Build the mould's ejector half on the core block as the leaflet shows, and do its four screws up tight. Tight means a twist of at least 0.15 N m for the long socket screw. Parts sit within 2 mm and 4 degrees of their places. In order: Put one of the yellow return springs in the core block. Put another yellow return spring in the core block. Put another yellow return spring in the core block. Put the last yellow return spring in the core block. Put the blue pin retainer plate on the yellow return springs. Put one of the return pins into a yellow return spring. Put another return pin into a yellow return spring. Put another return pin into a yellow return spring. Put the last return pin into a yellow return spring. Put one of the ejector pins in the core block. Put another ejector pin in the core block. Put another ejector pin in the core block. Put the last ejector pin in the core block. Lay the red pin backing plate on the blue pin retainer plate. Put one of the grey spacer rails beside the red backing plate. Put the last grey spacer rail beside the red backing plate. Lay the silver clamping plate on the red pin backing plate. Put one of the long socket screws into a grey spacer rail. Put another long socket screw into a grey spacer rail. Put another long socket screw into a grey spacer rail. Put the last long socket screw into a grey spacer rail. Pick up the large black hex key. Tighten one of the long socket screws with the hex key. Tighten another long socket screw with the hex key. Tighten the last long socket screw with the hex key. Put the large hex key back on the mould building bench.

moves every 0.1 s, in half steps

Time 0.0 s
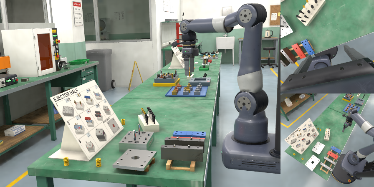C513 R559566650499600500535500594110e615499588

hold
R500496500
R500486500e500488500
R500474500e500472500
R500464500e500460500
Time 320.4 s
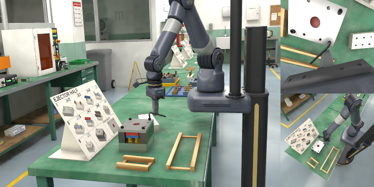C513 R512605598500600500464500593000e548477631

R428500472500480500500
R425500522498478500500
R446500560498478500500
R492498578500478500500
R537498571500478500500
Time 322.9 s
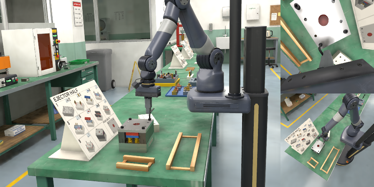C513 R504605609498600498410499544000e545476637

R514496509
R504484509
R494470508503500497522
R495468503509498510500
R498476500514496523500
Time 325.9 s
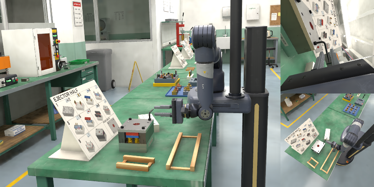C513 R511602610403500523500400500022e565519585

hold
hold
hold
R499500502
hold
R499500502
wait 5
R489500507500500500493
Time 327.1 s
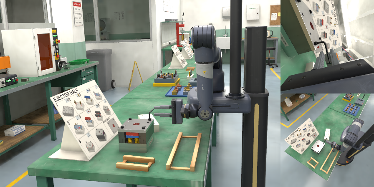C513 R511602610403500523500400500022e564519585

R478500513
R478500513
R485500508
hold
R499500502
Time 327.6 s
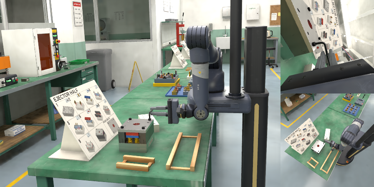C513 R507602612403500523500400500015e559519587

R500500502500500500495
hold
R500498502
hold
R500498502500500500490
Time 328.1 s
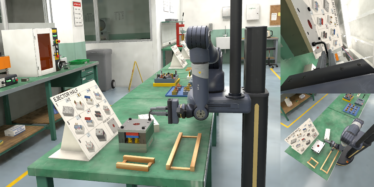C513 R507602612403500523500400500010e559519587

hold
R501498504
hold
hold
hold
R501492504
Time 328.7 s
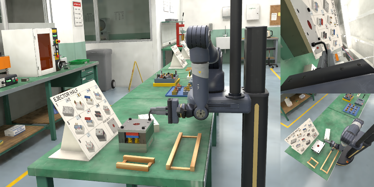C513 R507602611403500522500400500006e559519587

R501482504
R499472504499502496500
R497470505498502490500
R487478515495504481500
R477490526491506471500
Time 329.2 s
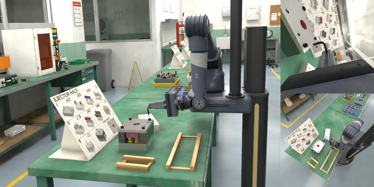C513 R505596614404511525489401503006e559508592

R468502532490508465500
R465508537489508463500
R466510539489506463500
R466508541487506464500
R469508544487508464500
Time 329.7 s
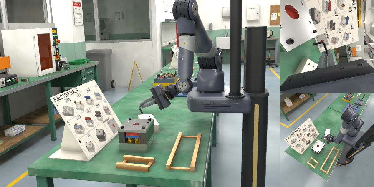C513 R496598623414542528460409513006e550489612

R472508548487508464500
R473508552486508464500
R473510553486510464500
R474510555486510464500
R474508557486510464500
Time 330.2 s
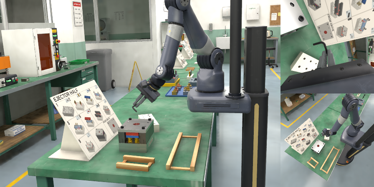C513 R487601638438574526432433530006e544478635

R477506561486510466500
R477506561484508467500
R479506558484508469500
R478504554485508473500
R476506555485508473500
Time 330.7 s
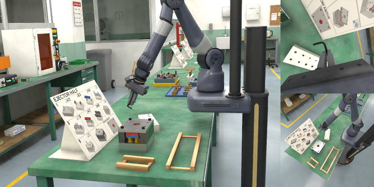C513 R481603654465592518419460544006e540475652

R473508560485510473500
R466512564483510471500
R457520570483512471500
R445524572483514473500
R434530571485514479500
